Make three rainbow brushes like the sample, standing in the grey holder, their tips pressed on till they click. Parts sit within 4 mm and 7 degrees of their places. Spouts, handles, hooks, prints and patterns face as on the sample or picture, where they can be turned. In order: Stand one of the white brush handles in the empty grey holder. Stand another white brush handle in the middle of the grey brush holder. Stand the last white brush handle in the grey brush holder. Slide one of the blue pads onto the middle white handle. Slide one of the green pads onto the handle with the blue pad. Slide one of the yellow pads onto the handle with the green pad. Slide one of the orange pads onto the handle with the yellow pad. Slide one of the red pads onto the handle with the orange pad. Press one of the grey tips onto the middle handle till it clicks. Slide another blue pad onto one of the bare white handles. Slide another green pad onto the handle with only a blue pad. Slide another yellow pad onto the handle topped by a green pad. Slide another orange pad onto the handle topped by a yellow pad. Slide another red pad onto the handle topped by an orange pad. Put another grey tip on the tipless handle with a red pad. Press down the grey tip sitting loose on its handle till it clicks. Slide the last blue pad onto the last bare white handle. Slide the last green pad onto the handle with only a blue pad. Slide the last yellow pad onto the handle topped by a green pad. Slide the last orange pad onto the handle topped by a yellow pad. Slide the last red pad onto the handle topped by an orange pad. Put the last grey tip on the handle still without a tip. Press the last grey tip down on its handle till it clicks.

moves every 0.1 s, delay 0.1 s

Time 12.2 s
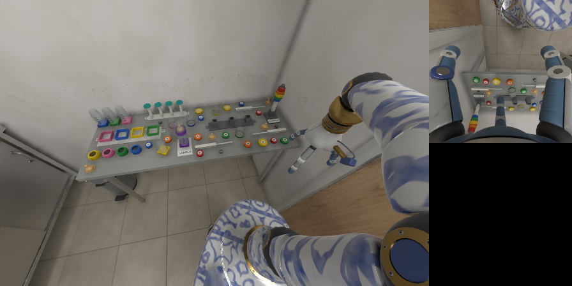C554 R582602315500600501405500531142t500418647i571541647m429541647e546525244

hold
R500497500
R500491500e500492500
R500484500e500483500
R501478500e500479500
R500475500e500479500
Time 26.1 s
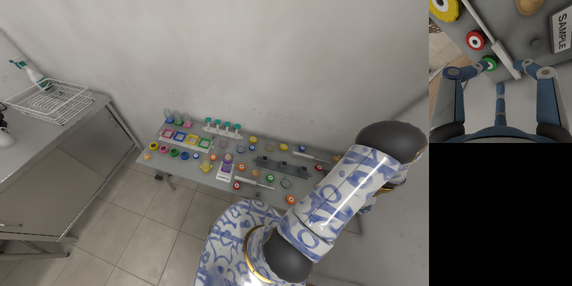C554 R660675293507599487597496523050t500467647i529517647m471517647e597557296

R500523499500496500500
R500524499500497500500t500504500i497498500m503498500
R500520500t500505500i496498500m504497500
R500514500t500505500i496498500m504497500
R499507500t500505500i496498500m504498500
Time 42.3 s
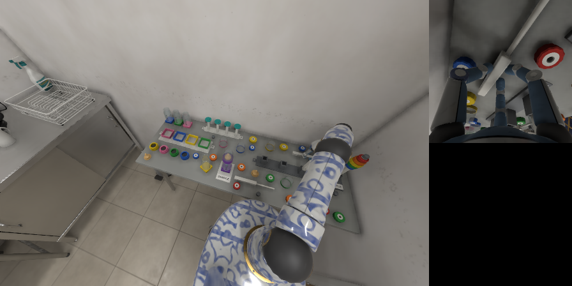C554 R652687367490599503467500406024t500476647i514509647m483510646e601595315

R500487500500500499500i497495498m501497499
R500474500500500498500i497494498m500496499
R500462500499500496500i498494498
R500457500497500494500
R499462500497500493500
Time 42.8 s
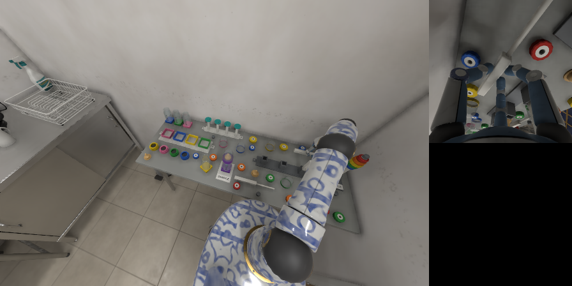C554 R652677367494600503467501406020t500477647i512509646m486509645e598587315

R499473500498499494500
R499486500
R500496500499500499500
Ri499493498m500496499
hold
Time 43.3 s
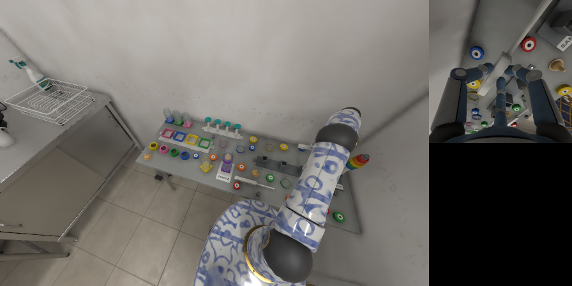C554 R652665367502600500467501406020t500477647i512509646m486509645e593579315

hold
Ri495497497m504497498 B500506500
B500517500
B499528500
Ri497495498 B499537500
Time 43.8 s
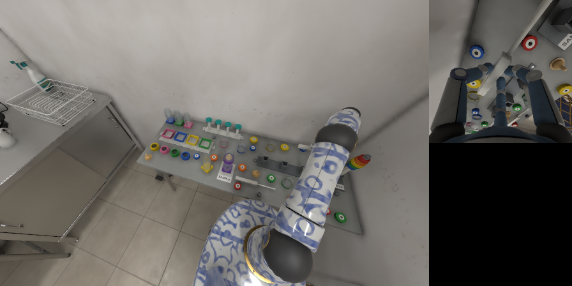C554 R652665367502600500467500406020t500477647i512509645m487509645e592579315

B499544499
B500549499
B500550500
R500499500 B499548500
B499543500
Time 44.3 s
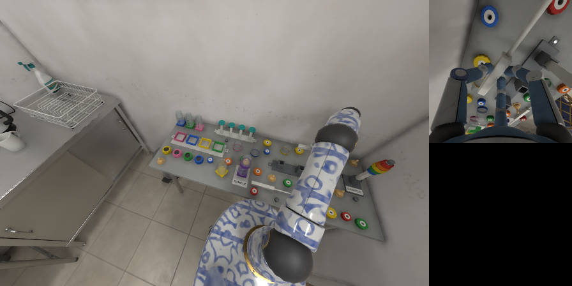C554 R652665367502600500467500406019t500477647i511509645m487509645e593579315

B499536500
Ri498495499m502496499 B500527500
B500516500
hold
Ri496496498m503497498
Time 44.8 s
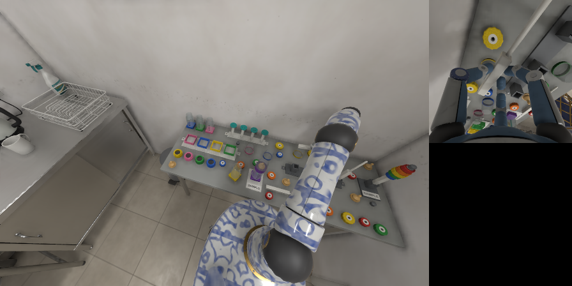C554 R652665367502600500467500406019t500477647i512509646m487509645e593579315

hold
hold
hold
hold
R500499499499499495500
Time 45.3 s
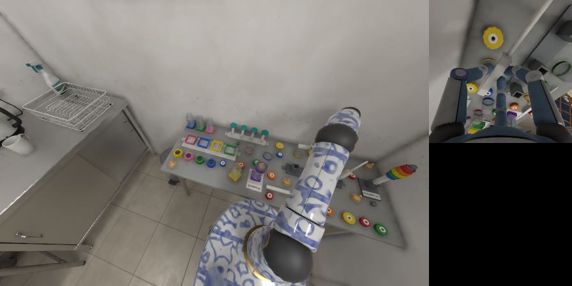C554 R652665367502600500467500406019t500477647i511509646m488509645e593579315

R500497497499499490500
R500493492501497487500
R503490486503494485500
R504487481506492485500
R505485477509490487500
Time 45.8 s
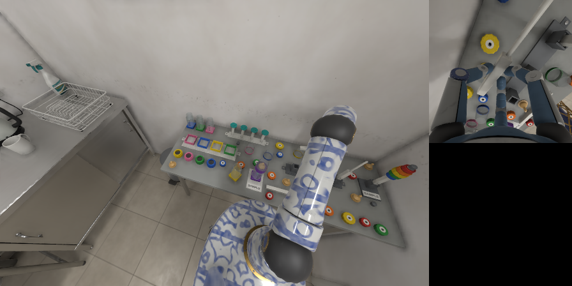C554 R653663363520598502473507404019t500477647i511509646m488509645e583569315

R506484474510489490500i497495498m501497499
R506484473511489492500
R506485473512489492500
R506484473512489492500
R506484475512490491500
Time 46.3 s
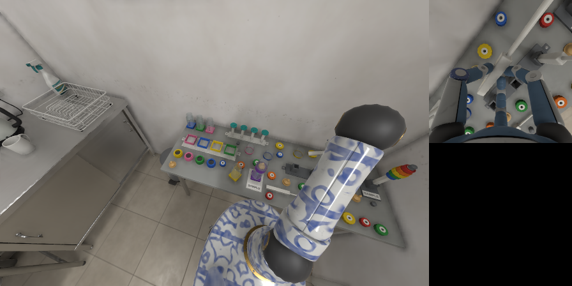C554 R657654350536589526495530405019t500477647i511509646m488509645e582548297

R505485478512492489500
R502487484510497486500
R499490490508501484500
R495496499505505484500
R494499504503508485500i498494498
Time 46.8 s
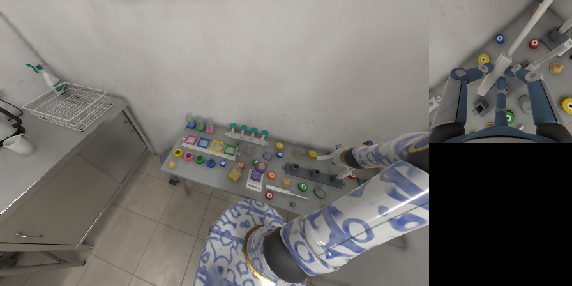C554 R658647341553572546514545412019t500477647i511509646m488509645e591540274

R492501507501511485500
R492502507499512486500
R492502506496513487500
R492501504494514487500
R491501502492513488500
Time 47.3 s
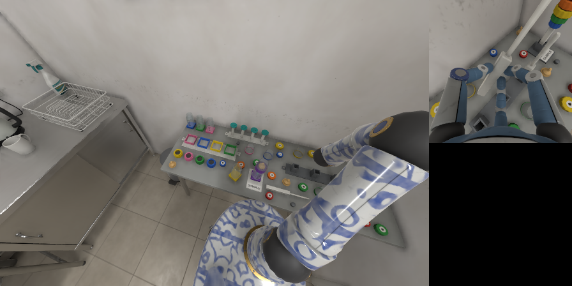C554 R656646343575556536510543411019t500477647i511509646m488509645e584543288

R491500500490513489500
R492500498489513491500
R491500497489513492500
R491500496488513493500
R492501495487513493500
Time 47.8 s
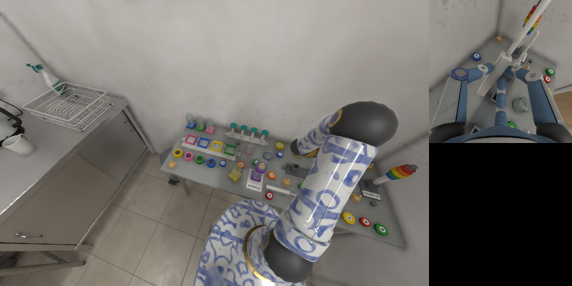C554 R651646341590543508495527404019t500477647i511509646m488509645e577550302

R492503495487512492500
R493506495488511491500
R494511495488510490500
R495515496489508489500
R496517498492505489500
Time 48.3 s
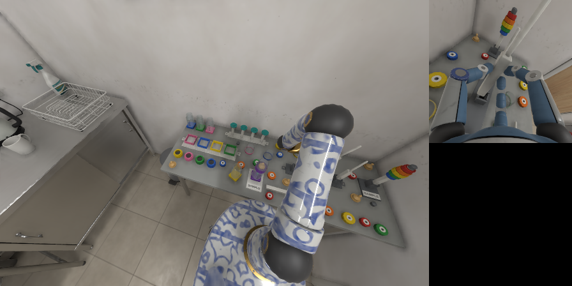C554 R647649337594525476474504404019t500477647i511509646m488509645e574562315

R498516498495503490500
R499510499498501494500
R500503500
hold
hold
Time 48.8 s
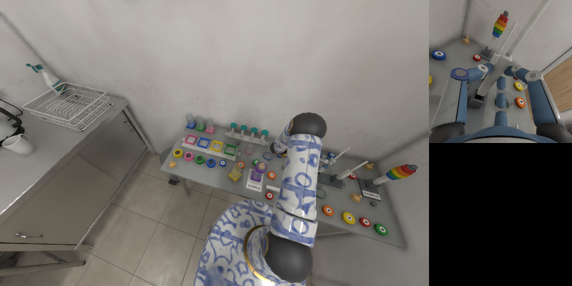C554 R646654336595510469469500405019t500477647i511509646m488509645e573575323

R498504501499499500500
R495507501
R497508500
R501509499
R502512499m500496499
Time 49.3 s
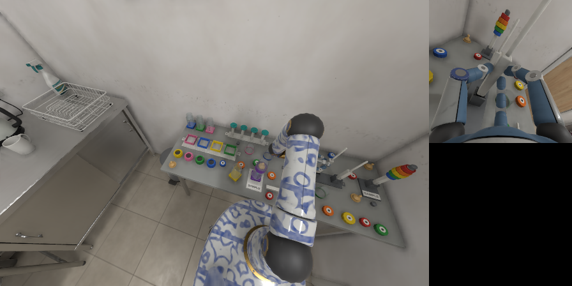C554 R645656337595510470470499405019t500477647i511509646m488509645e572577324

R500515500
R499518500
R499519500
R500515500500499500500
R500510500
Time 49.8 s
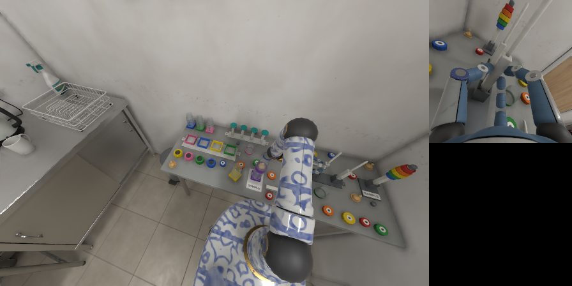C554 R645664337595510470470499405019t500477647i511509646m487509645e573585327

R500505500
hold
R500500500
hold
Rt500505498i498496498m500498500
Rt500502500i499499500m500499500
Rt500499500i501500500m499500500
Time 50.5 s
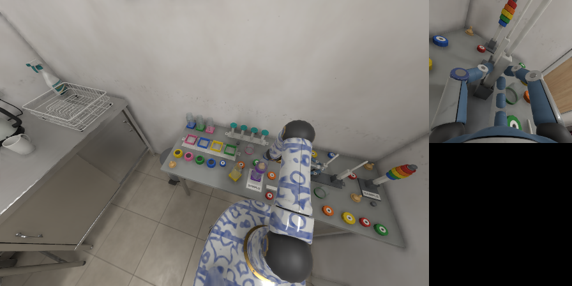C554 R645668337595510471471499404019t500477647i511509645m487509645e573587327

Rt500499500i501501500m499501500
Rt500498500i502501500m498501500
Rt500498500i503501500m497501500
Rt500495499i507503500m493503500
Rt500493500i513506501m489505501
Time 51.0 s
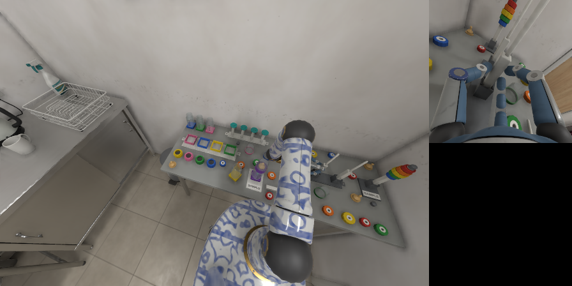C554 R645668337595510471471499404024t500474647i513510646m486510645e573587327

Rt500495500i512505501
Rt500499500m493503501
hold
hold
Ri501500500
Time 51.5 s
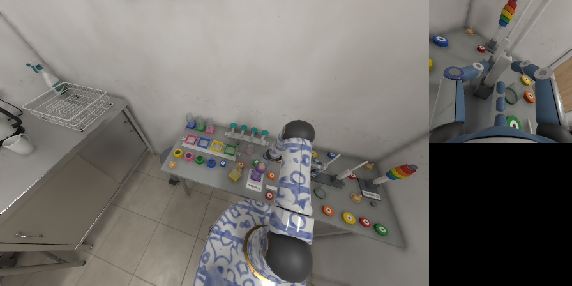C554 R645668337595510471471499404044t500469647i526515647m475515646e573587327

hold
R499499500t500498500i502501500m497501501
R491496502500500501500i502501500
R483494504501500502500m498501500
R482494503502500507500
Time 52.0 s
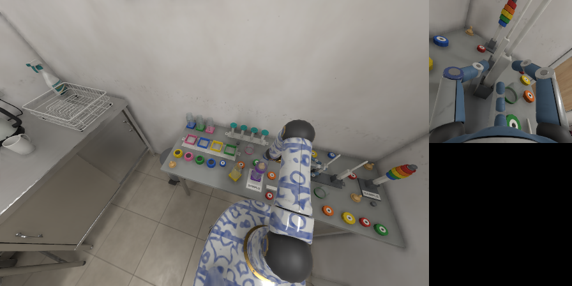C554 R643668337595510471471499404048t500468647i528516647m472516647e572586327

R485495501503501512500
R485497497504501515500
R483498494505500516500
R482499492506500517500
R483501489506501518500
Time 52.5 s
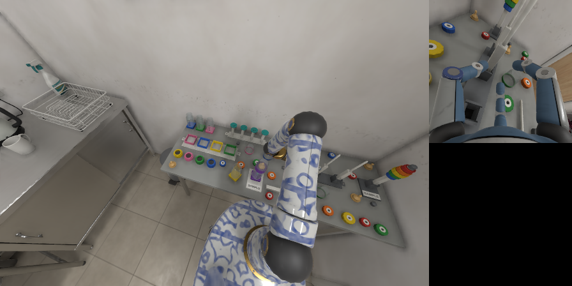C554 R634666337591532472471499404049t500467647i528516647m472516646e572572321

R484502488505501518500
R483502488505501518500
R483501488505501518500
R483502487505501518500
R484503487505500518500
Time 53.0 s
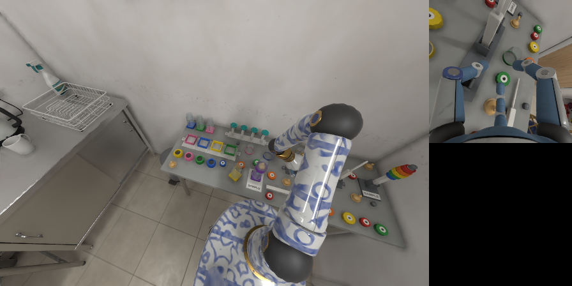C554 R624668331575562477471499404049t500467647i528516647m472516646e576557309

R484502487506500518500
R484502487506501518500
R484502487505501518500
R484503487505501518500
R484503487505500518500
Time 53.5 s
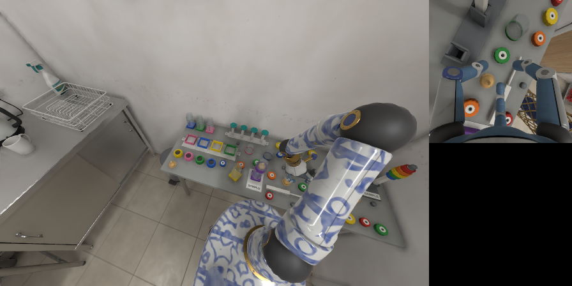C554 R614670324550585485471500404049t500467647i528516647m472516646e580546295

R484503487505500519500
R484503487505501519500
R485503487505501518500
R485503488506500518500
R484504487506500518500
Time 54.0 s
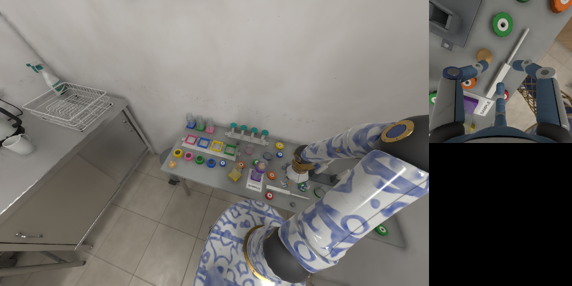C554 R604672317519598494471500404049t500467647i528516647m472516646e586541281

R485504488505500517500
R488503491504500515500
R492502494503500512500
R496501496502500507500
hold
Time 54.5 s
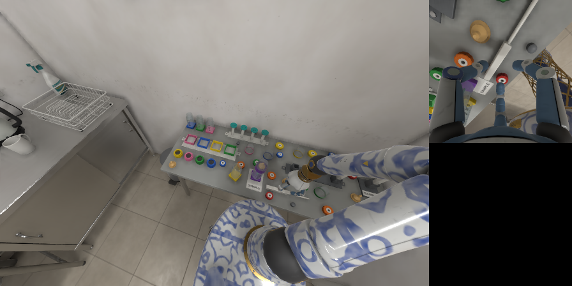C554 R596674312492600502471500404049t500467647i528516647m472516646e598543268

hold
hold
R501510500
R502520500500501500500
R502525500
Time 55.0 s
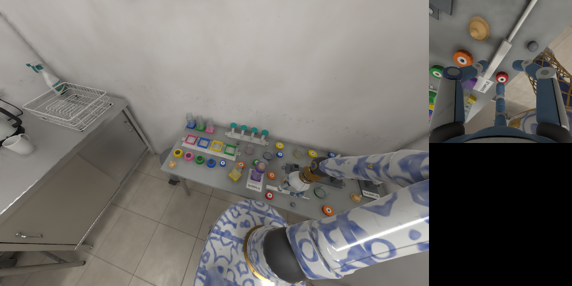C554 R596676312490599503471500404049t500467647i528516647m472516646e601545268

R501525499t500503500i497498500m502499500
R501521499t500505500i495497500m504498500
R500516500t500505500
R500508500t500505500i495497500m504498500
R500502500t500505500i495497500m504498500
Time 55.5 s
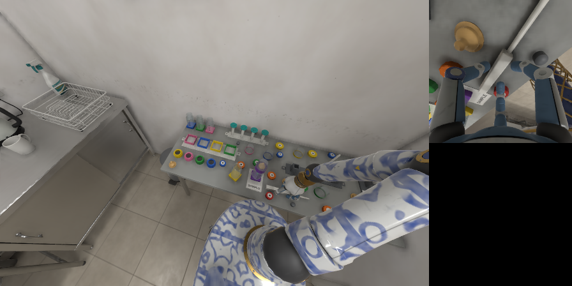C554 R597688312490599503470500405041t500471647i525514647m475515646e605552276

Rt500505500i495497500m504498500
Rt500505500i495497500m504498500
Rt500505500i495497500m504498500
Rt500501500i499499500m504498500
Rm504497500
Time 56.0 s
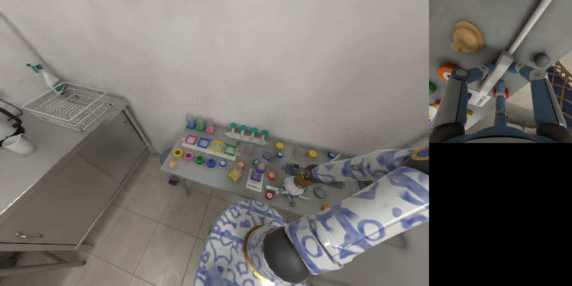C554 R597688312490599503470500405029t500478647i519511647m480512647e605552277

Rm504497500
Ri500500499m504497500
Rm505496499
Rm505496499
Rm505496499
Rm505496499
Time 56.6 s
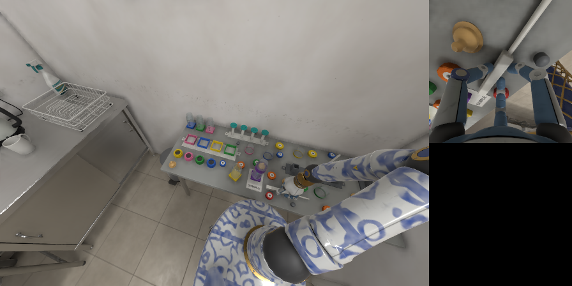C554 R597688312490599503470500405026t500476647i518511646m485510647e605552277

Rt500504498i498498499m503497498
R500498500t500508497i494496497m506495496
R500489500499500498500i493496497m506495496
R500479501498500495500i495497498
R500475503496500490500i498497499m505494497
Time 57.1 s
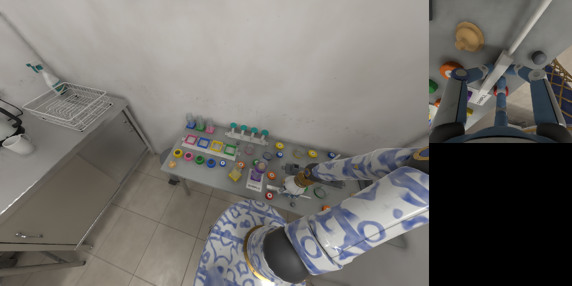C554 R597685312492600502470500405021t500478647i515510645m488509646e603550276

R503476506495500485500m504493497
R505478511494500483500
R507481514494500482500
R509485516494500481500
R510487518494499481500i497497499m505495497
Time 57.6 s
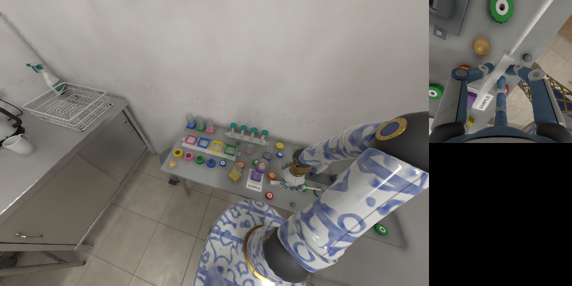C554 R600673317521598493470500405021t500477647i514510645m488509646e583540284

R511488519494499481500
R511488520494500481500
R510489520494500480500
R510489519494500480500e490514525
R511489518494500481500e491516525
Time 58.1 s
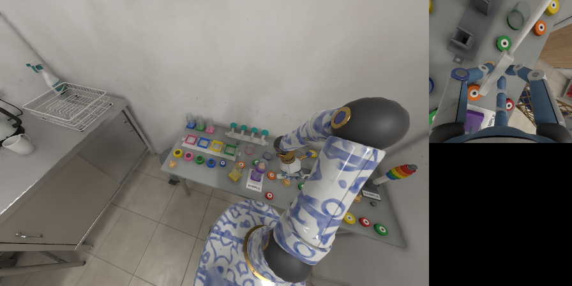C554 R607666327553583483470500405020t500477647i514510645m488509646e572543296

R512490518494500481500
R511490518494499481500
R510490519494499481500
R511490518494500481500
R511490518494500481500
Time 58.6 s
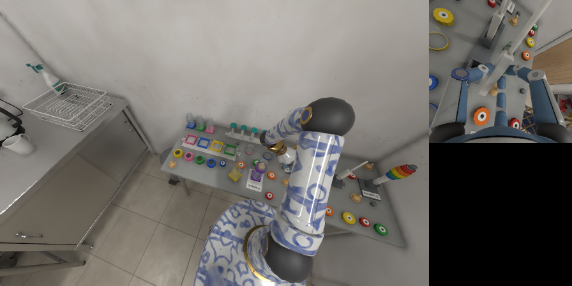C554 R613660336578558475470499405020t500477647i514510645m488509646e566553309

R510491517494499481500
R509493515494499481500
R507496511495500481500
R505499508495500482500
R503502505495499485500
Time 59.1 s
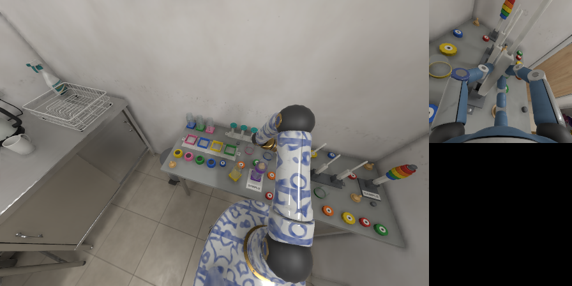C554 R619655344592525470469500405020t500477647i514510645m488509646e560568322

R502503502496499488500m504494497
R501502500
hold
hold
R500500500
hold
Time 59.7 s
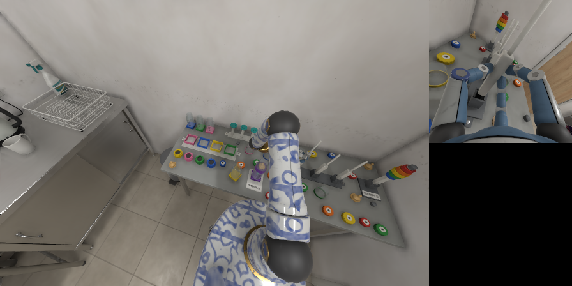C554 R619655345595511470470499405020t500477647i514510645m489509646e556577327

R499502500500500499500
R497506501500499498500
R498508500500498498500
R501509498
R502510498
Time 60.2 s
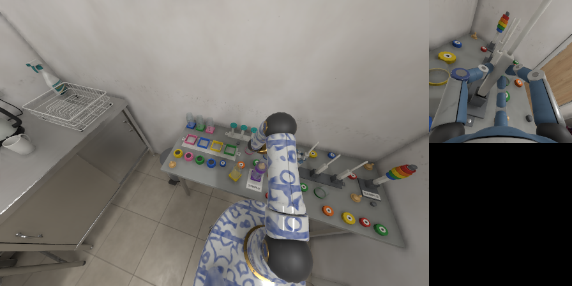C554 R619658345595508471471500404020t500477647i514510645m489509646e555580328

R501513500
R500517501
R499520500
R499518500
R500513500
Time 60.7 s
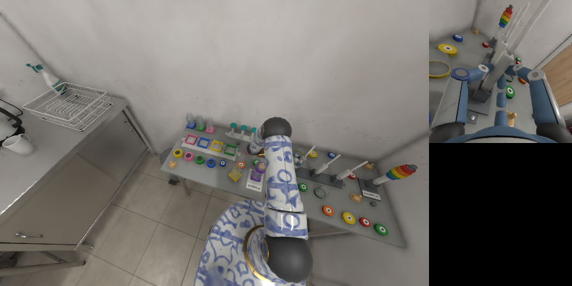C554 R619667345595508471471500404020t500477647i514510645m489509646e556587330

R500507499
R500503500
hold
hold
R500499500
hold
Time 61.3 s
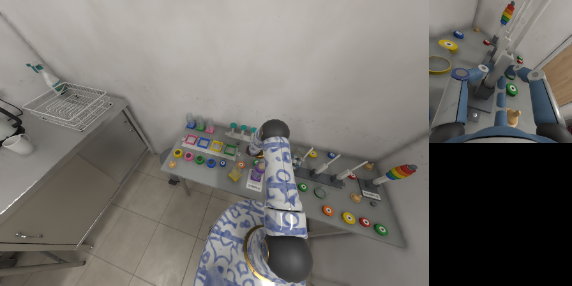C554 R619670345595508471471500404020t500477647i514509645m489509646e556590331

hold
R500499500
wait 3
Rt500503499i499499499m502497499
Rt500499500i499500500m501500500
Ri501500500m499500500
Rt500499500i502501500m498501500
Rt500498500i503501500m497501500
Rt500497500i503502500m497501500
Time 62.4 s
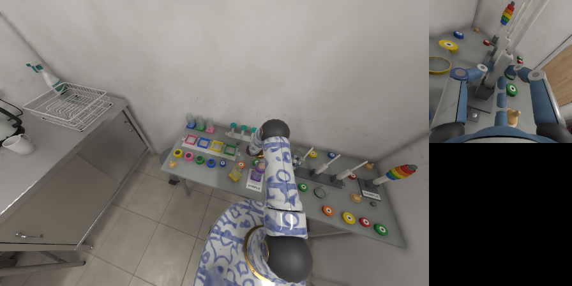C554 R619669345595508471471500404023t500475647i515510645m487511646e556590331

Rt500492499i509504501m488505500
Rt500494499i510504501m488505500
Rt500497500
hold
Ri503501500m497500500
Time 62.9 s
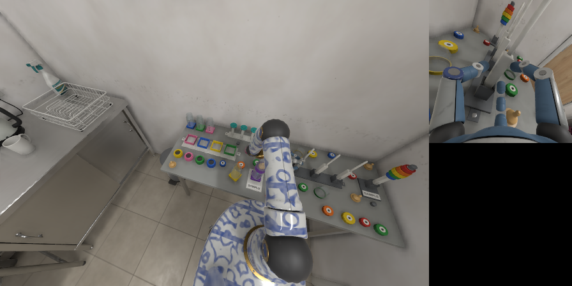C554 R619669345595508471471500404043t500469647i525515646m475515646e556590331

Rm498500501
R495498501499500500500t500498500i503502501m497501501
R485494504498499501500
R480491508496495502500m498501500
R481490510493491503500
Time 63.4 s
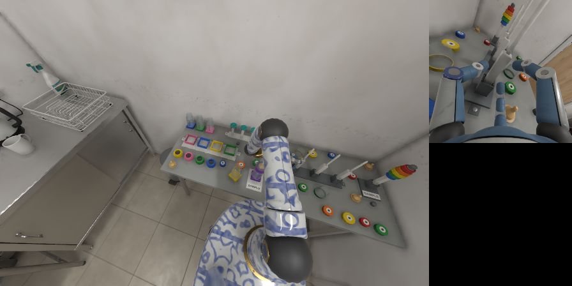C554 R615668347596509473473498404049t500467647i528516647m472516647e554589331

R483489511491488504500
R486488513489487504500
R488488515489486504500
R489488516489486505500
R490487516489486505500
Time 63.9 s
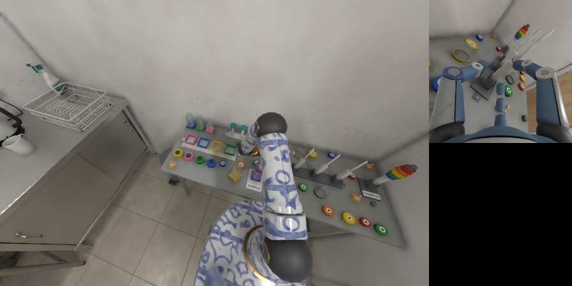C554 R608662354599512492494481402050t500467647i528517647m471517647e548580328

R491487516489486505500
R493488516489486505500
R494490515489485504500
R495492513489485504500
R496494512489485504500
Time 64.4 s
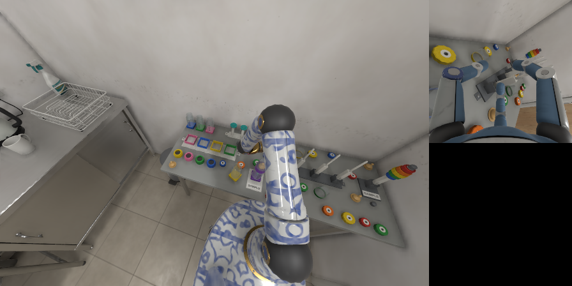C554 R602656364596523517526460412050t500467647i529517647m471517647e547568323

R498496511490485503500e508484489
R499497510490484503500
R499498508490484503500
R500500506490484502500
R501502506490484502500
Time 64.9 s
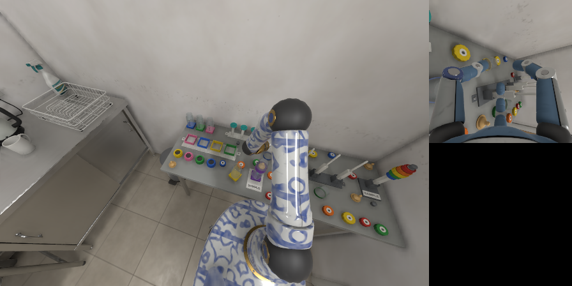C554 R601654370587532536549447430050t500467647i529517647m471517647e551559317

R502503505490484502500
R503504504490484502500
R504505503490484502500
R503505503490484502500
R504506503490484502500
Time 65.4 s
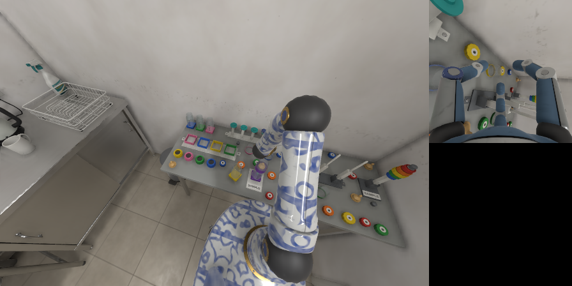C554 R602657373571545555569438463050t500467647i529517647m471517647e556553312

R505506503490485502500
R504506502490485502500
R504506501489485502500
R505506501488485503500
R505505501488486503500
